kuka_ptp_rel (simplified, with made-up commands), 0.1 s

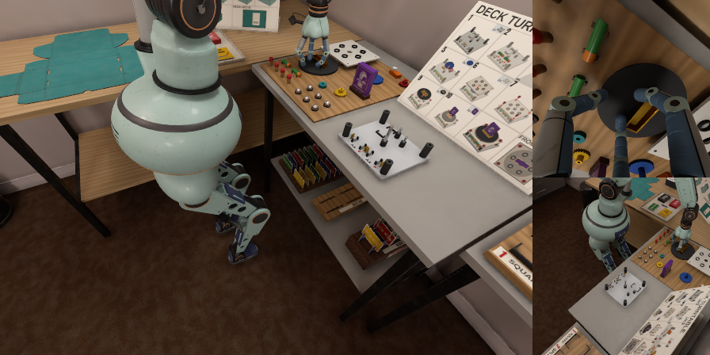R joints -16 30 114 -5 27 21, 411 126 835, 0 0 -100, 100 -1 0, 44, tips 0 -30 147, 26 14 147, -26 14 147. Torso joints 263. Base. Camera -155 -623 1278, 30 57 -77, 89 -45 2

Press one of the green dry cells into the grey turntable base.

GRIP(41.7)
SET_thumb({thumb_x 0.0, thumb_y 2.7, thumb_z -0.7})
SET_index({index_x -2.4, index_y -1.2, index_z -0.2})
SET_middle({middle_x 2.6, middle_y -1.2, middle_z -0.3})
